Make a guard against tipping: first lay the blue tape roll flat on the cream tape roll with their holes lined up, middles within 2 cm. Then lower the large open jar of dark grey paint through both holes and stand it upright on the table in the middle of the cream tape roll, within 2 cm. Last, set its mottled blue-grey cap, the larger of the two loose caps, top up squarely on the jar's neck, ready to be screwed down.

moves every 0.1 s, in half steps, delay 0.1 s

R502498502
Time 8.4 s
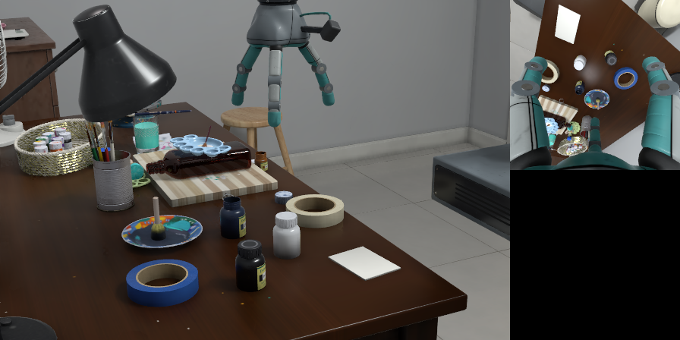C519 R508564516500600500407500463142t500418647i571541647m429541647e580471529

R494508501498500500500
R484520504497498503500
R468544505495496505500
R450564507492492508500
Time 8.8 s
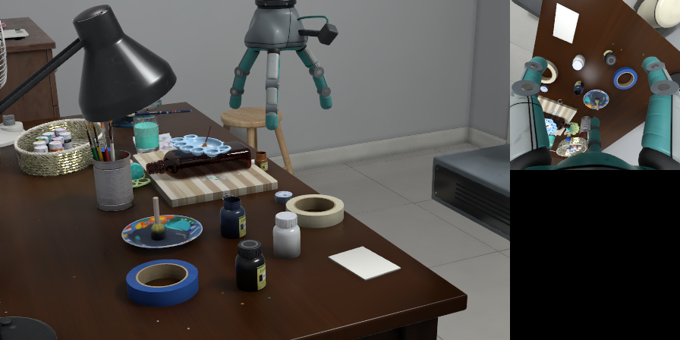C519 R507566516500600499407499462142t500418647i571541647m429541647e579471529

R436586506488490511500
R422600509486488511500
R416610509487488513500
R414614509485488514500
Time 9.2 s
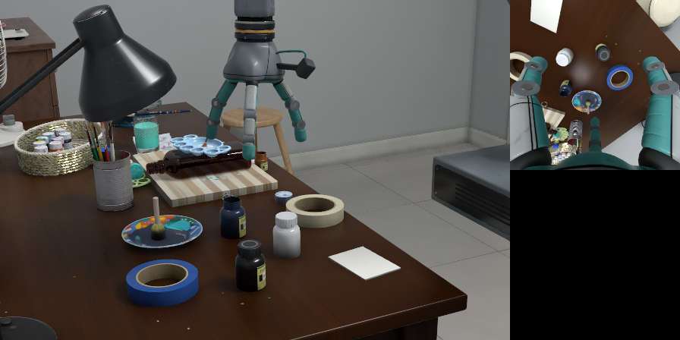C519 R496580517495600493410493457142t500418647i571541647m429541647e569478529

R412616510485488516500
R412616510485488516500
R413616507485488516500
R416614501485490514500
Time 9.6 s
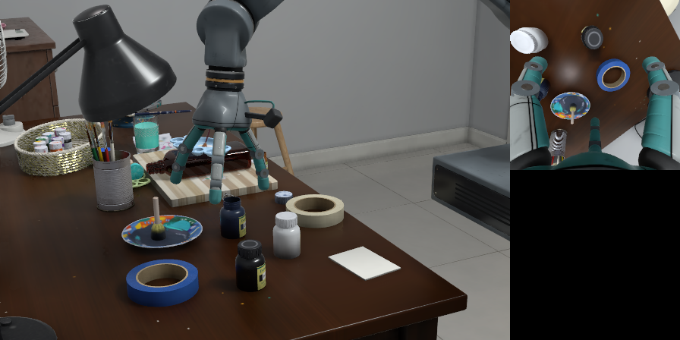C519 R482599517489598484414483452142t500418647i571541647m429541647e555491532

R426602490490492510500
R438588479500494502500
R455566475506496499500
R470546476507500496500
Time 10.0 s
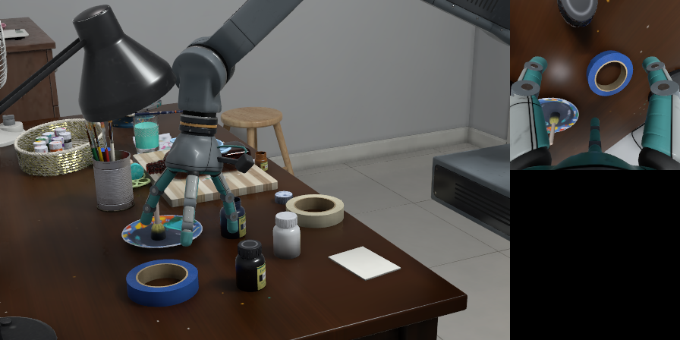C519 R470615515487597480417478449142t500418647i571541647m429541647e544508533

R484526483506500499500
R491514488504500499500
hold
R497502497502500500500
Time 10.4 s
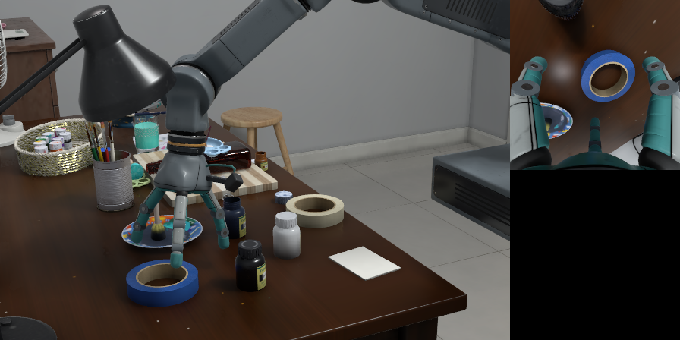C519 R467620512489598483417481448142t500418647i571541647m429541647e540516529

hold
hold
hold
hold
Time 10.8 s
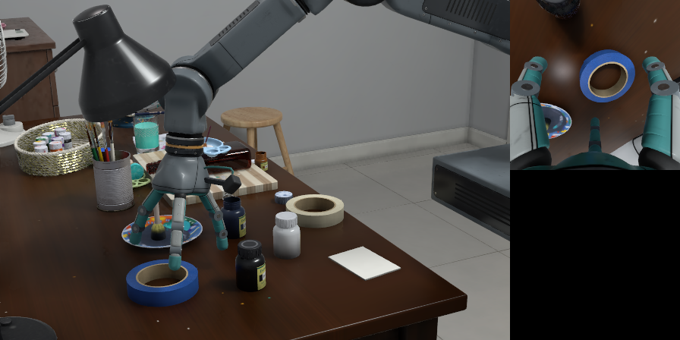C519 R466620512489598484417482448142t500418647i571541647m429541647e540517529

hold
hold
R504496501
hold
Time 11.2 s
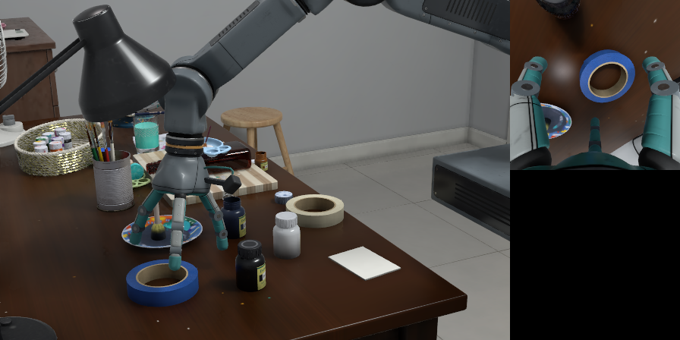C519 R466620512489598484416482448142t500418647i571541647m429541647e540517529

hold
hold
R500500500
R492508494502500500500
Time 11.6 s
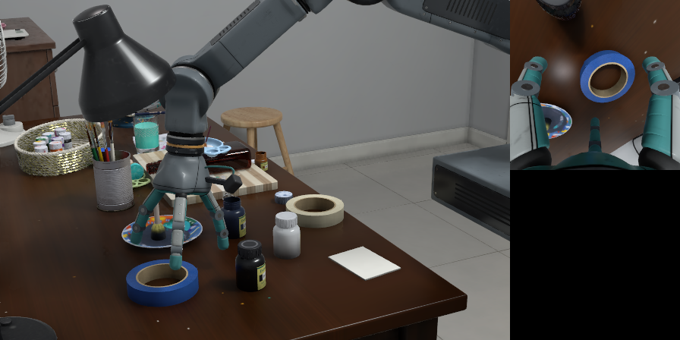C519 R467620512489598484416482448142t500418647i571541647m429541647e540516529

R482520484503500497500
R474532475507500494500
R471538472511500493500t500506500i495497500m505497500
R476538475512500491500t500512500i490494500m510494500
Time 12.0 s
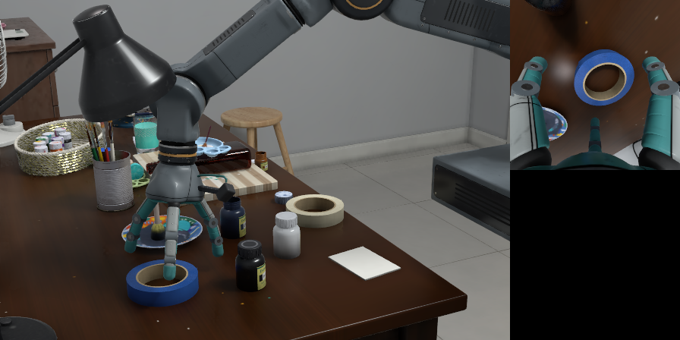C519 R464624509491599486416485448142t500418647i571541647m429541647e538522527

R483532479514500491500t500511500i490494500m510494500
R489524486513500493500t500501501i498499501m502499501
R494518491511500493500t500504501i494496502m506496502
R497512495507500496500t500500499i499499499m501499499
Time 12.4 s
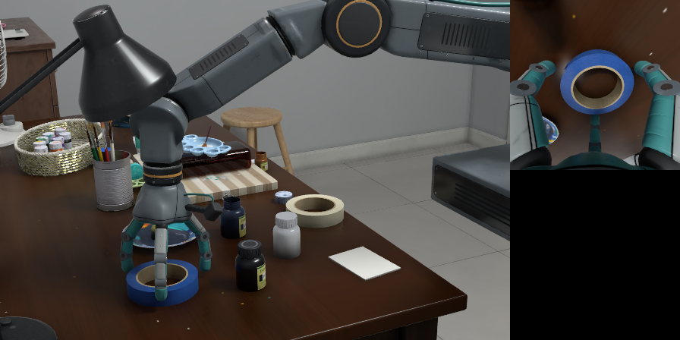C519 R461629506496600493416493447128t500427647i562536647m438536647e535534522

R499508496505500497500i499499499m501499499
Rt500499499i503502499m497502499
R500500500t500505501i495497501m505497501
Rt500501501i500501500m500501500
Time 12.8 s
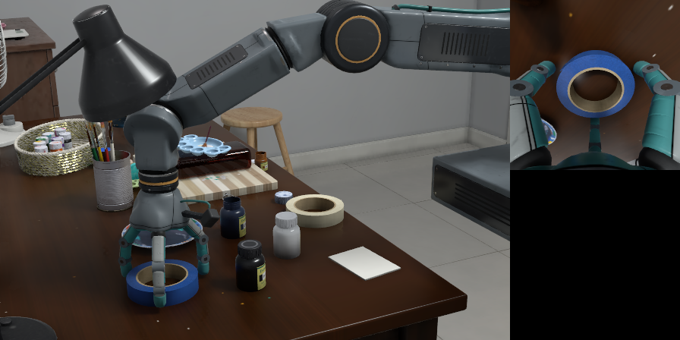C519 R460631506498600496416496446125t500429647i561535647m439535647e535540521

Rt500504501i494497501m506497501
Rt500503499i499500499m501500499
Rt500511499i493496499m507496499
Ri493496499m507496499
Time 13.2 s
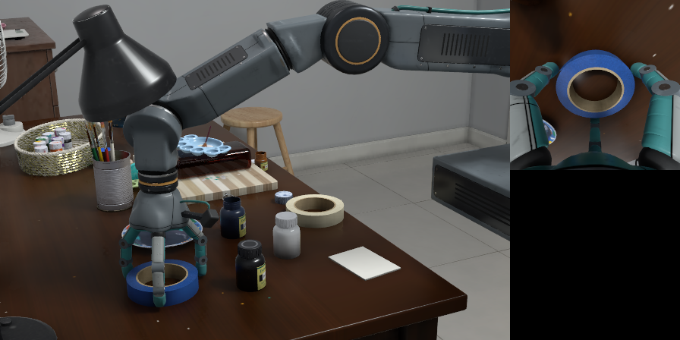C519 R460631506498600497416496446114t500435647i556532648m444532648e535540521

Rt500509499i491495499m509495499
Rt500496500i499499500m501499500
Rt500501501i493496501m507496501
Rt500506501i487493501m513493501
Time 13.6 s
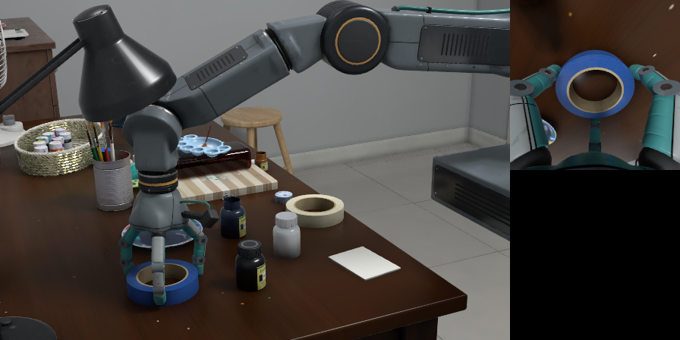C519 R460631506498600497416496446106t500438646i553530647m447530647e535540521

Rt500510501i485492500m515492500
hold
hold
R506492507495500503500
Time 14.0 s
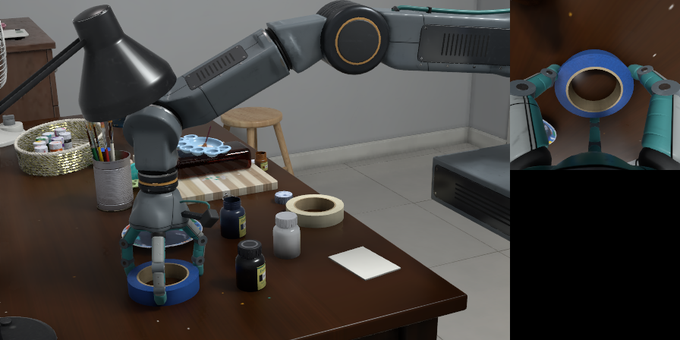C519 R460631506498600497416496446104t500439647i552529647m448529647e535540521

R511484514490500508500
R518474525484500512500
R524464534481500515500
R535448547479502515500
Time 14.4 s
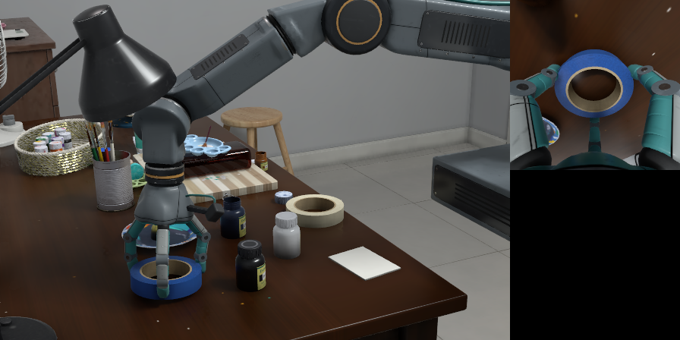C519 R462629508494599491416490447104t500439647i552529647m448529647e536533523

R547432561481502515500
R558420575484500512500
R568416583488500509500
R579422589495500503500
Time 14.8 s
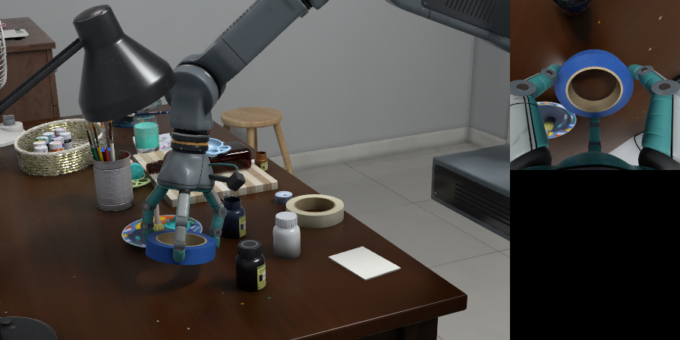C519 R468619517486597481417478449104t500439647i552529647m448529647e541515531

R588430591502500498500
R594442591506500492500
R597452593508500492500
R600464596510500492500
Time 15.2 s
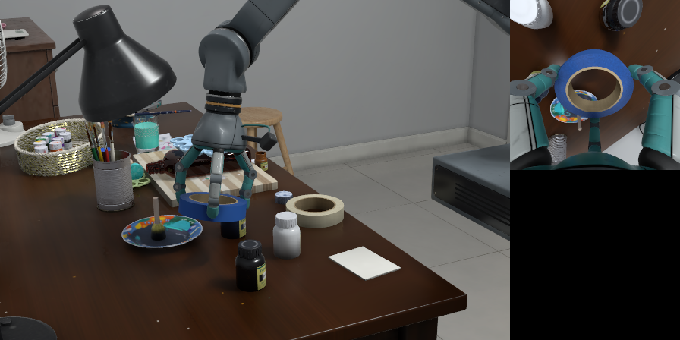C519 R482608532486597481417478449104t500439647i552529647m448529647e550498540

R602476598510500492500
R603488600512500489500
R603498600512500489500
R603506600512500491500
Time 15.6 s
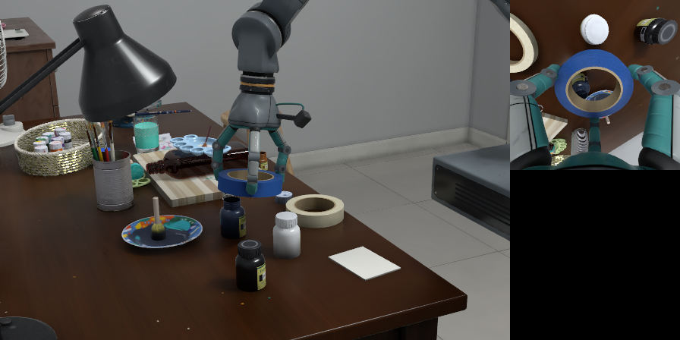C519 R497604548490599486416484448104t500439647i552529647m448529647e559488547

R600512598510500492500
R599520594510500492500
R592526590510500492500
R581526576508498492500
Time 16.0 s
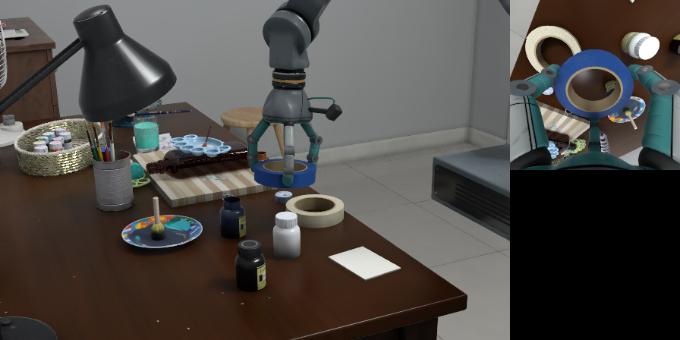C519 R513607564494599492415490447104t500439647i552529647m448529647e564483555

R565524561507498494500
R547518545505500497500
R533512529
R520506518503500497500
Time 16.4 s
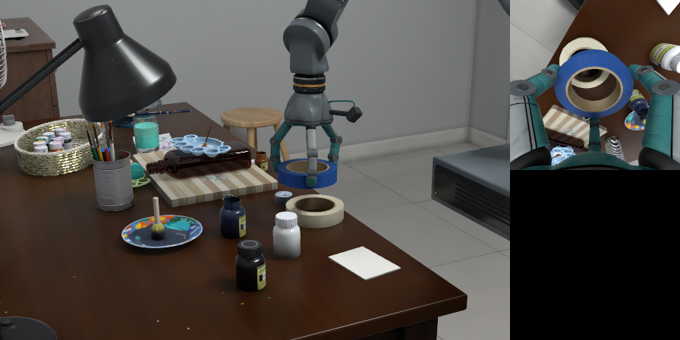C519 R523611574497600495416495447104t500439647i552529647m448529647e567483561

R513502511
R508500506
hold
hold
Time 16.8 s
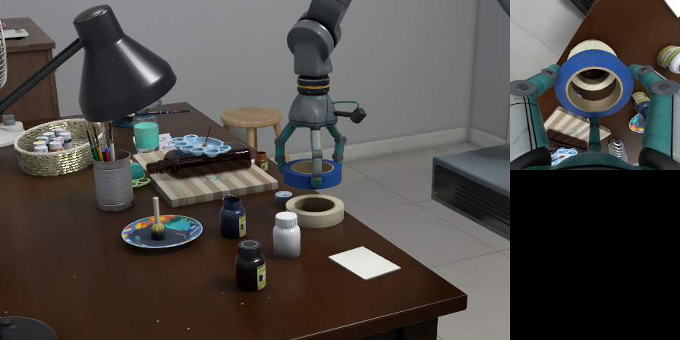C519 R525612576498600496416496447104t500439647i552529647m448529647e567483562

hold
R506514499
R508530498m515494500
R510550498
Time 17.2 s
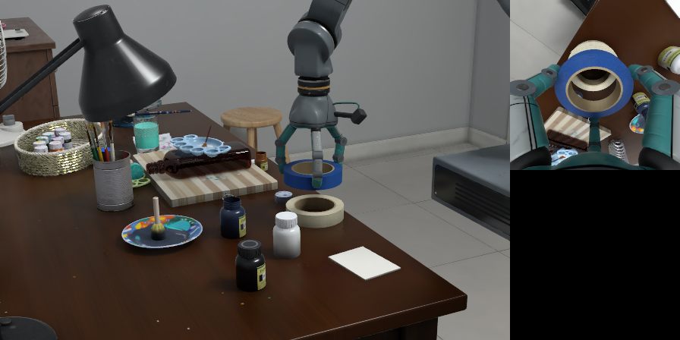C519 R525613576498600496416496447104t500439647i552529647m448529647e567484562

R508558498
R508552498
R506538499
R504524499
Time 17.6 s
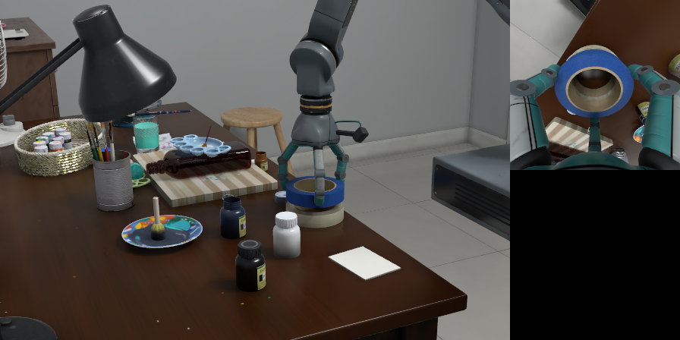C519 R526622575498600496416496447104t500439647i552529647m448529647e562489564

R502514500t500507500i489495500m511495500
Rt500502500i496498500m504498500
Rt500499500i501501500m499501500
Rt500497500i503502500m497502500
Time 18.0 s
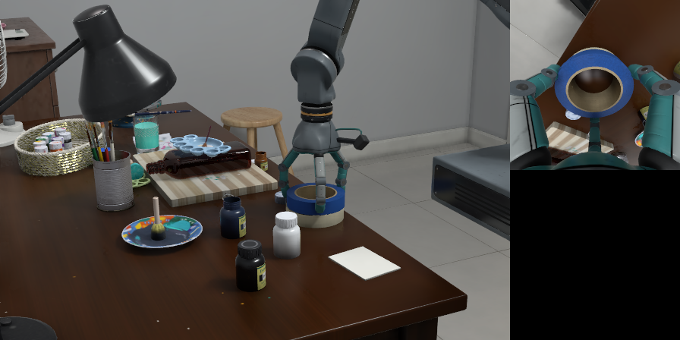C519 R526624575498600496416496447105t500438647i552529647m448529647e560491565

Rt500495500i504502500m496503500
Rt500491500i508505500m492505500
Rt500494500i506504500m494504500
hold
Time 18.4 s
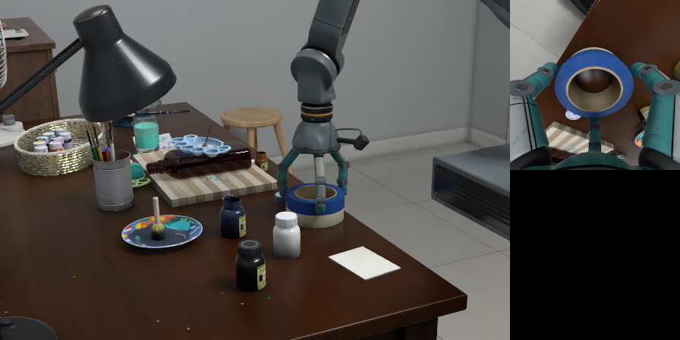C519 R526624575498600496416496447119t500431647i558533647m442533647e560491565

hold
hold
hold
hold
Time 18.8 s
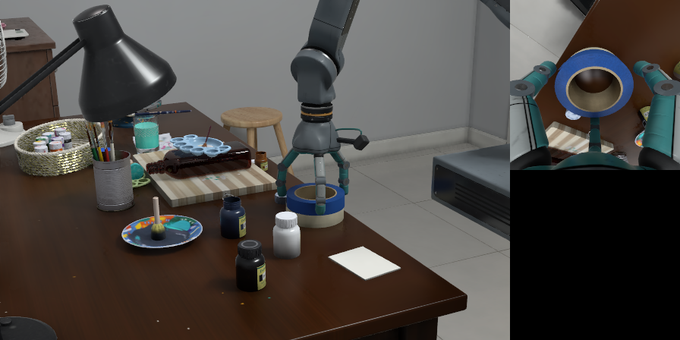C519 R526624575498600496416496447123t500430647i560534647m440534647e560491565

R502480500
R500460500
R489434496
R473420488t500506500i496498500m504498500
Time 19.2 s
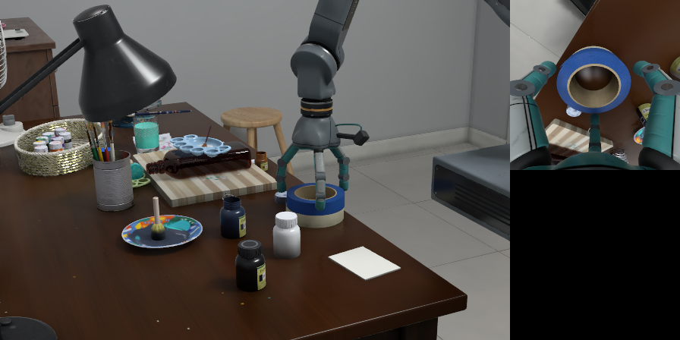C519 R526621575498600496416496447123t500430647i560534647m440534647e562489564

R439428473502500500500t500513500i490495500m509495500
R406444458m509495500
R381462447503500497500i490495500m509495500
R370470443t500504500i490495500m509495500
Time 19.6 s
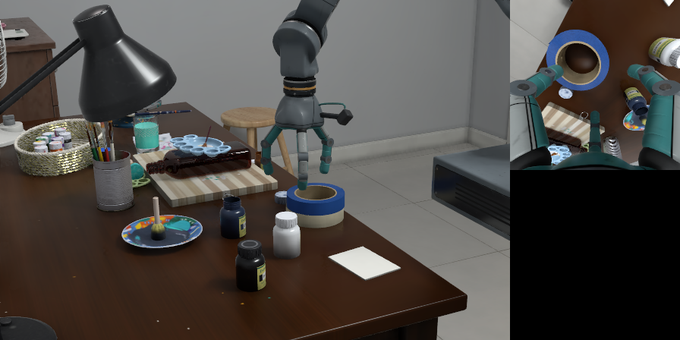C519 R516610571498600497416497446103t500442647i552530647m448530647e564485559

R368472442504502499500t500503500i490494500m510495500
R373476445t500505500i490494500m510495500
R392492450502500500500t500507500i491494500m510494500
R415510462502500500500t500508500i496497500m504497500
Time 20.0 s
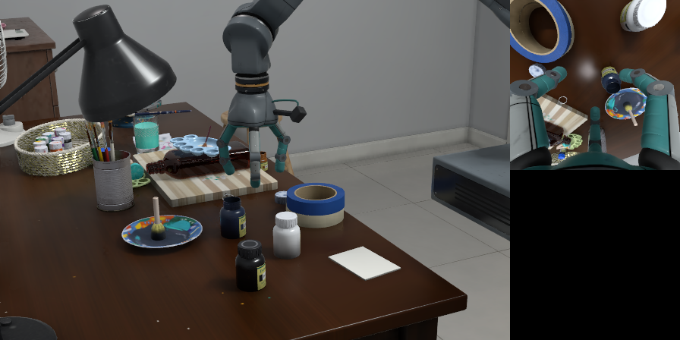C519 R495606561499600499415499447083t500446647i541524647m459524647e556492552

R445524475t500508500i496498500m504497500
R470526486t500500499
R488522494t500503499i492496498m508495498
R498514498t500505500i499499500m501499500
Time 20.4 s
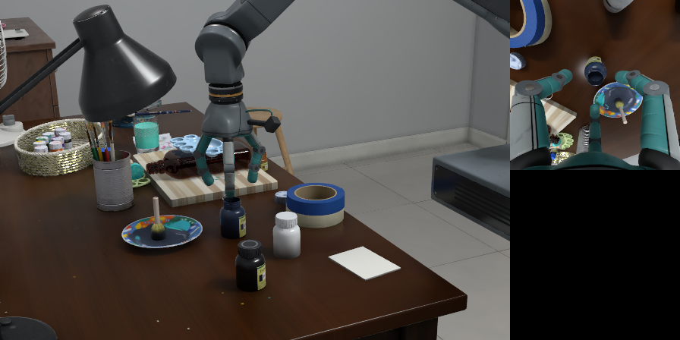C519 R486610557500600500415500447071t500453647i536521647m463521647e549500548

Rt500505500i496497499m504498499
R502504500t500504500i503501500m498502500
Ri502501500m498501500
hold
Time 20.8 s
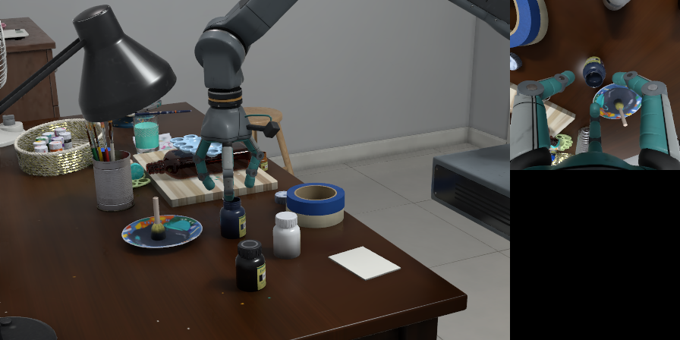C519 R486612557500600500415500447064t500458647i533519646m466519646e548501548

hold
R506512501t500505500i496498500m504498500
R510526500t500511500m508495500
R510534500t500507500m504498500
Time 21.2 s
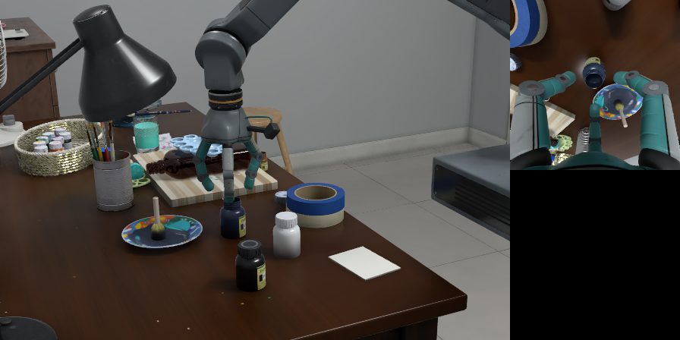C519 R486613557500600500415500447062t500461647i534519646m466519646e548501548

R508532500t500505500i496498500m504498500
R504524501t500502500i496498500m503499500
R504516499t500502500i496498500
Rt500502500i498499500
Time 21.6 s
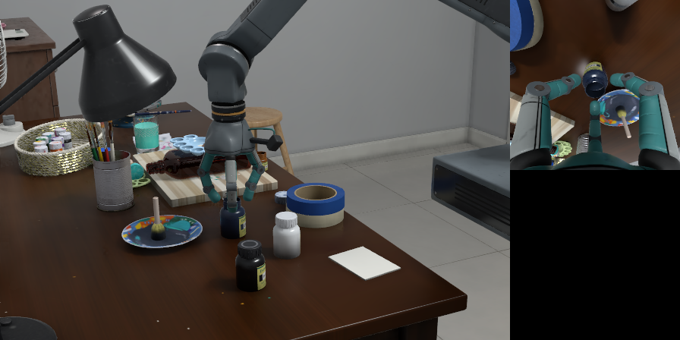C519 R487618557500600500415500447050t500468647i529517646m472516646e547504549

R502502500t500506498i494497498m506496498
Rt500502500i498499500m502498500
Rt500505498i494496498m506496498
Rt500508501i494496501m506496501
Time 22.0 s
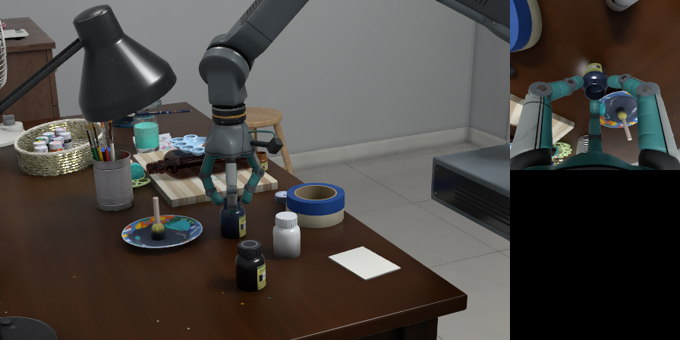C519 R487619557500600500415500447041t500472646i525515646m476514646e547504549

Rt500510501i492495501m509495501
Rt500509501i492496501m508496501
Rt500499500i497498500m501500500
Rt500502498i497498498m504498497
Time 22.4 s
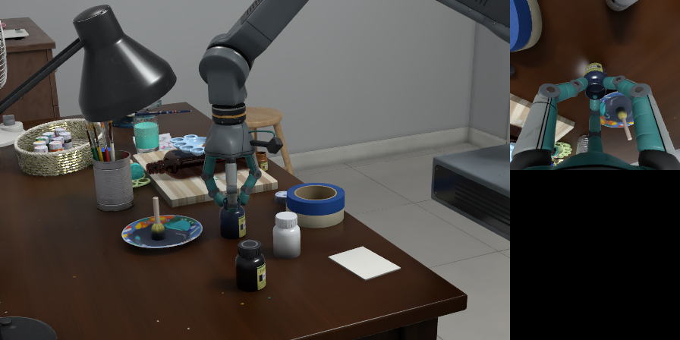C519 R487619557500600500415500447027t500480647i519511647m481511647e547504549

Rt500506496i492496495m509495494
Rt500508496i492496495m510494495
Rt500505498i494497497m507496497
Rm506496497
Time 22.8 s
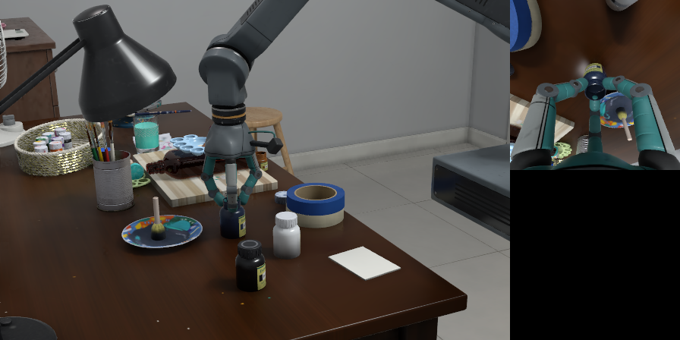C519 R487619557500600500415500447026t500480646i519510646m482510646e546504549

Rt500505498
Rm507495497
hold
Ri493497497
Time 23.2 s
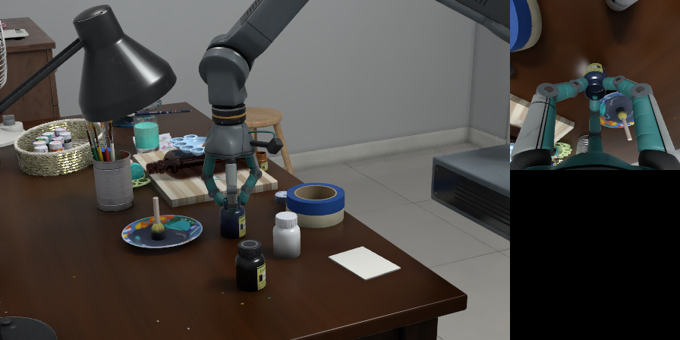C519 R487619557500600500415500447026t500479646i519510646m481510646e546504549

Rt500506498m508495496
R502488500
R502470500i493496497
R512448506i492496497m509494496
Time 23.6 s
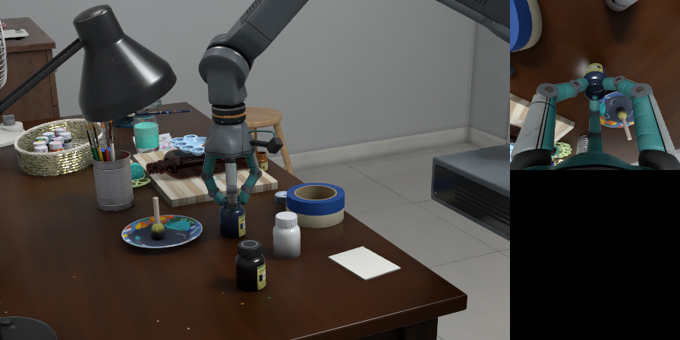C519 R487618557500600500415500447026t500480646i519511645m481510646e547504549

R530428514t500507497
R553418525i491496496
R573420535t500508497i491495496m510494495
R589432541500498498500
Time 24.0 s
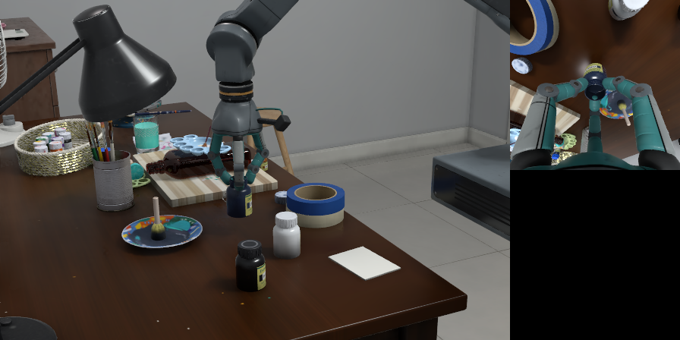C519 R492608559499600500415499447026t500480646i518511646m481510646e552497549

R601452547
R608470550
R612484551
R608492550
